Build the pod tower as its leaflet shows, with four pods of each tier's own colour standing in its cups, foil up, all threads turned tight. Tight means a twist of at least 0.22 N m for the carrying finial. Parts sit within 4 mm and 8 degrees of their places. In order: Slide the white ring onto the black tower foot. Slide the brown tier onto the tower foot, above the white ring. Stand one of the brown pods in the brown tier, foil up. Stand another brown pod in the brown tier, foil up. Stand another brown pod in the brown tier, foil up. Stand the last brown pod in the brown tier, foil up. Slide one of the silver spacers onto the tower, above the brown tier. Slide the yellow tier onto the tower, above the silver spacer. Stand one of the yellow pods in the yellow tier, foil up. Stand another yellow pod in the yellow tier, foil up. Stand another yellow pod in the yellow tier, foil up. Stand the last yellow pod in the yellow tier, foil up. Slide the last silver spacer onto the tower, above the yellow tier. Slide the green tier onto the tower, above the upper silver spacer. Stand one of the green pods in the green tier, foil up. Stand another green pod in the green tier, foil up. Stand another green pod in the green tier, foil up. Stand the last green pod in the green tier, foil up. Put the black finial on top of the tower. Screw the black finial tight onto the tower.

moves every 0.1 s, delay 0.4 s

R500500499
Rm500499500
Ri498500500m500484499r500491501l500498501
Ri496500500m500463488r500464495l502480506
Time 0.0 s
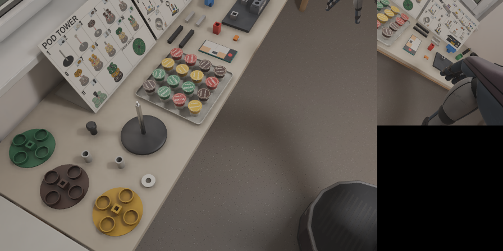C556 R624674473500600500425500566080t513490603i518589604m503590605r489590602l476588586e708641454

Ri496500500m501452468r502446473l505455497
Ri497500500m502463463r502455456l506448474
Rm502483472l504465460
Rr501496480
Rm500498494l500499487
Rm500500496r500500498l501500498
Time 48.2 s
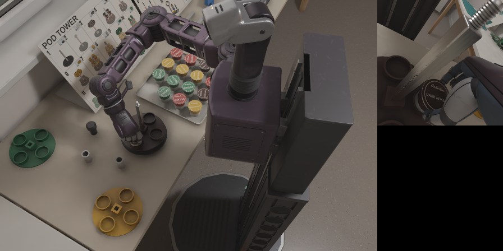C556 R458732394503600500562498421028t513511604i513565605m505538552r491536547l482535543e477676464

R500498499i500501500m500500505l500500503
R499486500500501500500m500501504r500500502l500500502
R496473501500503500500m500500503l500500501
R486465507500509501500r500500502l500500501
R475467513500515501500l500500501e506481509
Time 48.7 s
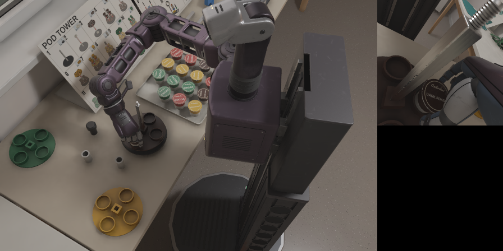C556 R458732394503600500562498421039t512503604i513575605m505536559r491535551l482533547e477676464

R465479521500522500500r500500502l501500501e507485509
R460493526501527500500l501500501
R466503531501530500500
R478506536501532501500r500499501l500500501
R495507540500532501500
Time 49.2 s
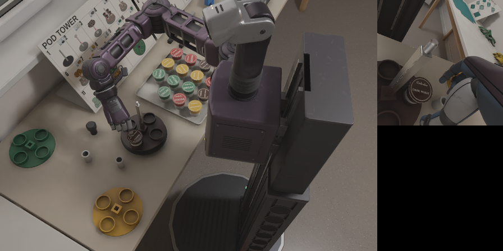C556 R451719398502600499550499413039t513503604i513575605m505536562r491535554l481533549e479670466

R507508543501533501500
R516507543501531501500e549496530
R521507541501528501500e552493527
R521505534500523500500
R518504526500517500500
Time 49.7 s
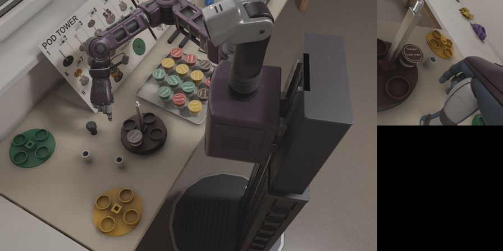C556 R440721416501600499499499400039t513503604i513575605m505536562r491534555l482533550e488669475

R511502514500509500500
hold
hold
R499500499
hold
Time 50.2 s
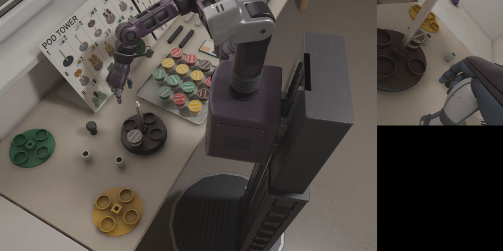C556 R449724433500600499459499409039t513503604i513575605m505536562r491534555l482533550e511667487

B498501497
B493506487
B486512472
R502498497501501500500 B479519456
R503498497 B473524443
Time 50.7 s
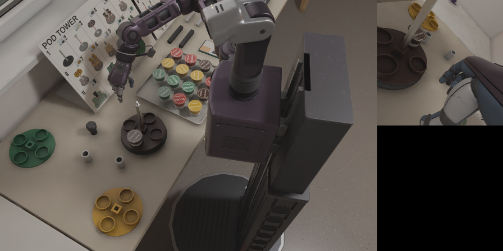C556 R449724434500600499459499409039t513503604i513575605m505536562r491534555l482533550e513667487

B468529433
B465532427
B465533424
B464533423
B466531427
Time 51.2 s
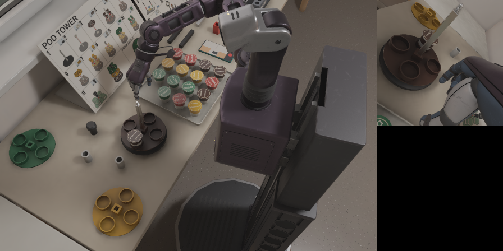C556 R466724436501600500446500416039t513503604i513575605m505536562r491534555l482533550e533667482

B469529434
B473525443
B478519456
B486512470
B493506485
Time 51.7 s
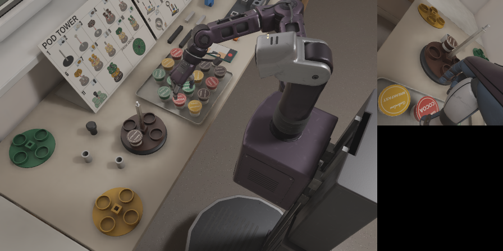C556 R501724434500600500426500433039t513503604i513575605m505536562r491534555l482533550e576667461

hold
hold
hold
hold
hold
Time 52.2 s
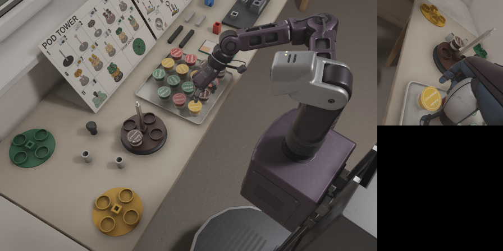C556 R515724430500600500418500443039t513503604i513575605m505536562r491534555l482533550e597667445

hold
hold
R501503508500507500500
R502507518500513500500
R504510524501518500500
R504510524501518500500
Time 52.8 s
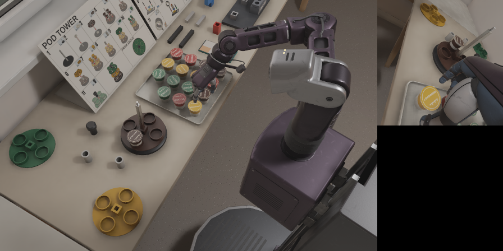C556 R515724431500600499418500442039t513503604i513575605m505536562r491534555l482533550e597667445

R503509523501517500500
R502508520500515500500
R501504512500509500500
R501501504501504500500
hold
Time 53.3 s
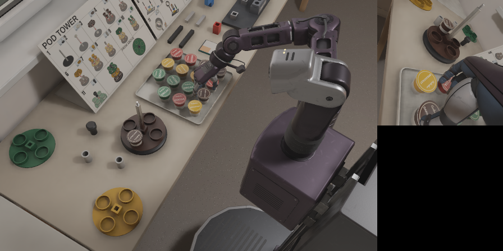C556 R516728440500600500407500463039t513503604i513575605m505536562r491534555l482533550e601668444

hold
R500500499500500500500
R498504499
R496510499
R496515498
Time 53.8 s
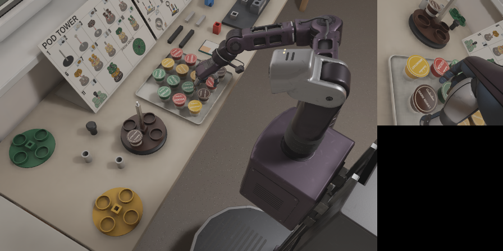C556 R517729445500600500403500474039t513503604i513575605m505536562r491534555l482533550e602668444

R497517498
R499516499
R500512499
R500507499
hold
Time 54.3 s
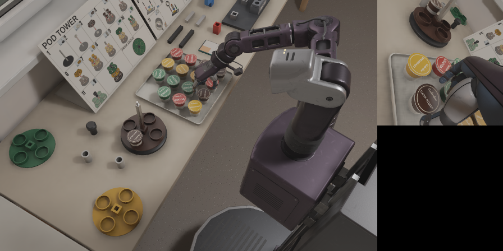C556 R516733445500600500403500474039t513503604i513575605m505536562r491534555l482533550e600669444

hold
hold
Rt500506500i500495500
Rt500512500i500489500
Rt500512500i500489500
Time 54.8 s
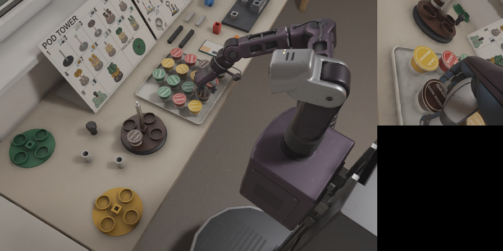C556 R515738445500600500403500474039t513503604i513575605m505536562r491534555l482533550e599671444

Rt500511500i500489500
Rt500499500i500498500
Rt501504500i501494499m500500499r500500499l501500499
R500497499t501509499i501491498m500500497r500500497l501500498
R500484499
R499467498t500513498i500490498m500500497l501500498
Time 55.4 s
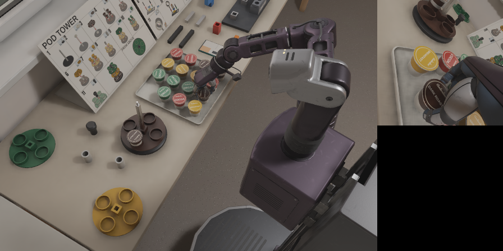C556 R515738445500600500403500474026t512512605i513566606m505536562r491534555l482533550e599671444

R494454493m500500497r500500498l500500498e505484500
R488451486500501500500i501490499r500500498e497482502
R475465474500502500500t501510499m500500497r500500498l500500498
R464484463500503500500
R458500457500503500500t501508499i501490499m500500497r500500498l500501498
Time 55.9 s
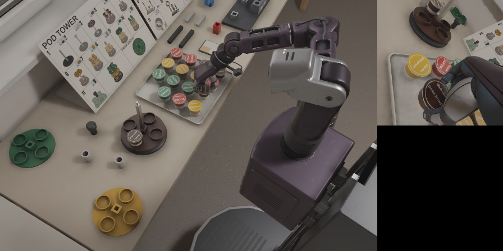C556 R515730444500600500403500474024t513513604i513564605m505536559r492534553l483533548e600669444

R457507456500504501500t500504500i500494500
R457509455500504501500t500506499i500493499m500501499r500501498
R457509455500504501500t500507499i501491499l500501499
R457509455500504501500t500509499i501490499m500501500e444506496
R459509458500504501500t500510499i501490499m500501499r500501499e447509492
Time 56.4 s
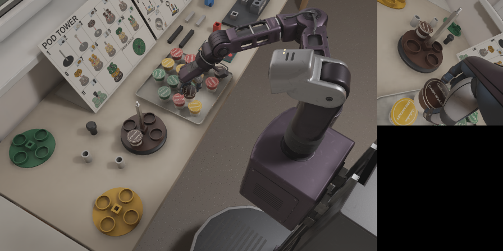C556 R500719429500600501402500478024t513514604i513565605m505536555r492533550l482534545e590664447

R466507464t501511499l500500499e455510490
R474506472500502501500r500501499e467508491
R486503484r500501499e481504494
Rt501507499i501493499
Rt500504500i500495500m500499501r500500501l501500501
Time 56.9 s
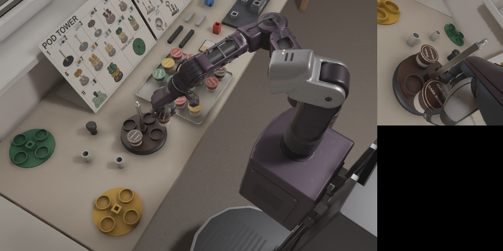C556 R480724408499600501401499485025t512513604i513564605m505538554r492535548l482535544e563668446

Rm500499502
Rm500499503r500499502l501499502
R500503498499500500500i501495499
R500507498498500500500
R501511499498500500500
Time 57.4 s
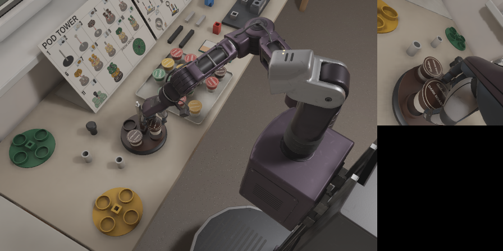C556 R475725403499600501401499486026t512513604i512565606m505538554r492535548l482535543e554670443

R501514499
R500514499
R500511499r500500501l500500501
R500507499t501507499i501494499
Rt501508499i501493499m500500499r500501500l500501500
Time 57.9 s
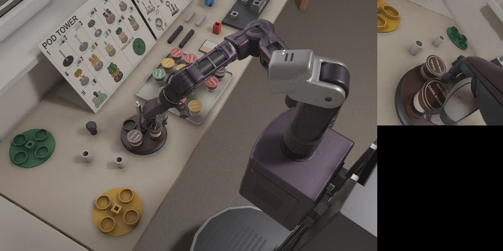C556 R475728402499600498401498486026t512512605i513565605m505537556r492535549l482534545e554672443

Rt501509499i501492499r500501498l500501499
Rt500509499i500490499m500500498l500501498
Rt500510499i500489499
Rt500508499i500492499
Rt501503500i501498500m500500501l500500501
